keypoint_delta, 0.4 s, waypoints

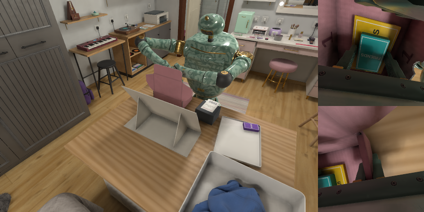R -26 706 1019, -24 90 -36, -82 0 57, 9. L 106 698 976, 1 100 0, 58 0 82, 64. Base. Camera 727, -1 62 78, 100 2 0

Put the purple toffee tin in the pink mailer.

R500507501495498500502498495 L506438494500501501500501501 B500500500
